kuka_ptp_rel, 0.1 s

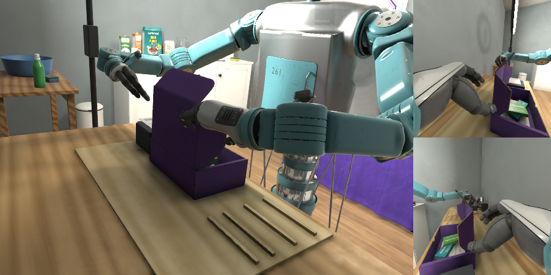R joints 59 33 -34 60 121 -84 -37, 543 -170 194, -41 67 -62, 58 71 40, 61, tips 15 9 125, 21 85 125, 4 84 125. L joints 55 37 -31 68 119 -77 -30, 543 176 193, -35 -71 -61, -67 65 -36, 61, tips 15 -9 124, 21 -85 125, 4 -85 125. Torso joints 262. Base. Camera 879 631 383, -55 -77 -34, -83 56 8

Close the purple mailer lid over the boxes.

R: PTP_REL {A1 -0.18, A2 0.03, A3 0.03, A4 0.34, A5 -0.02, A6 0.18, A7 0.11}
R: GRIP(60.8)
L: PTP_REL {A1 -0.12, A2 0.00, A3 -0.02, A4 0.42, A5 -0.08, A6 0.25, A7 0.24}
L: GRIP(61.1)
